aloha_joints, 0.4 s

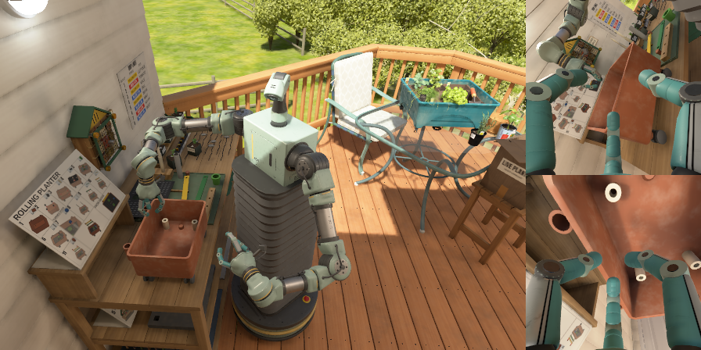R joints 84 42 -86 98 -132 105 116, 543 -220 1053, 11 1 -99, 5 100 2, 32, tips 0 -24 147, 21 12 146, -21 12 147. L joints 17 44 -20 98 -72 92 130, 390 155 1076, -11 -99 0, -86 10 -50, 67, tips 0 42 146, 36 -21 147, -36 -21 146. Torso joints 489. Base. Camera 779 832 1999, -50 -61 -61, -78 62 1
[0.289, 0.769, -0.352, 1.703, -1.259, 1.601, 2.265, 0.47, 0.000, 0.042, 0.146, 0.036, -0.021, 0.147, -0.036, -0.021, 0.146, 1.472, 0.724, -1.494, 1.706, -2.312, 1.841, 2.021, 0.22, 0.000, -0.024, 0.147, 0.021, 0.012, 0.146, -0.021, 0.012, 0.147, 0.489, 0.000, 0.000, 0.000]

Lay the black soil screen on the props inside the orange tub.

[0.290, 0.769, -0.352, 1.702, -1.260, 1.602, 2.265, 0.47, 0.000, 0.042, 0.146, 0.036, -0.021, 0.147, -0.036, -0.021, 0.146, 1.497, 0.994, -1.535, 1.800, -2.236, 1.805, 1.653, 0.22, 0.000, -0.024, 0.146, 0.020, 0.012, 0.146, -0.020, 0.012, 0.146, 0.489, 0.000, 0.000, 0.000]
